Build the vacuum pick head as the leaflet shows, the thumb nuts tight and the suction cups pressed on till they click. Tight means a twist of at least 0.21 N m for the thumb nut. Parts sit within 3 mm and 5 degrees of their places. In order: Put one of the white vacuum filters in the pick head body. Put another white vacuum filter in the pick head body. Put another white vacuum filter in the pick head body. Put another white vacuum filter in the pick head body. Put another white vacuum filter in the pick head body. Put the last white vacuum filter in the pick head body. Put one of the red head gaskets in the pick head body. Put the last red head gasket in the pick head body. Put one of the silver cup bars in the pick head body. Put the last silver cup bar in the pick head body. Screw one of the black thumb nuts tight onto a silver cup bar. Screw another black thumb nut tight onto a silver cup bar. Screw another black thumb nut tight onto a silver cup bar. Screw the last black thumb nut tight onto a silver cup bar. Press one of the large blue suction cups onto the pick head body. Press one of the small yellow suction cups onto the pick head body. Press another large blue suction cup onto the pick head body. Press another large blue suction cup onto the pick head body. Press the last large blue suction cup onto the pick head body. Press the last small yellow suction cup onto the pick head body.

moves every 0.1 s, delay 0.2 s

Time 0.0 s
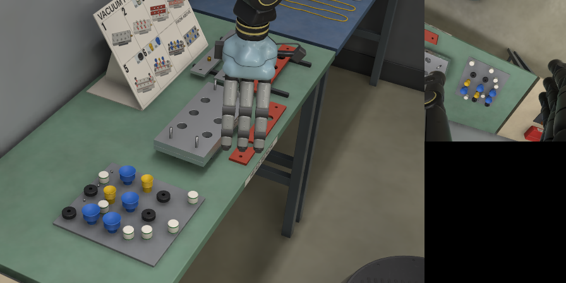C538 R521694523500600501494501400153t500408676i530590678m500590678r470590678e607565573

hold
B504500495
B514500482
R498501502 B526499466
B536498452
R498501503 B543498444
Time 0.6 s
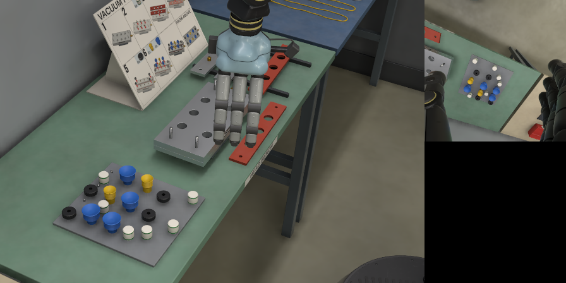C538 R516694529499600501490501400153t500408676i530590678m500590678r470590678e604565575

B546498441
B544498442
B538498450
B528499463
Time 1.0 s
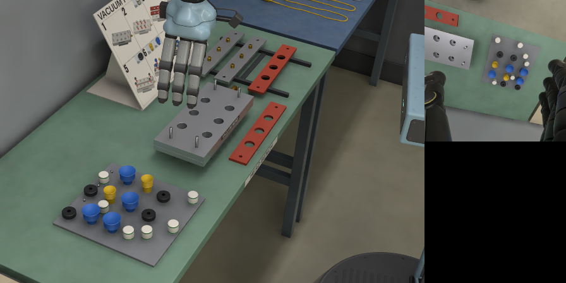C538 R491695562500600501473501404153t500408676i530590678m500590678r470590678e587565590

B516499480
R502498497
R502499497
hold
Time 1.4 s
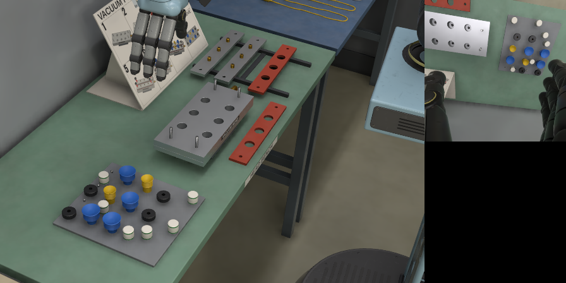C538 R480694581500600500464500407153t500408676i530590678m500590678r470590678e576565603

hold
hold
hold
B500500500
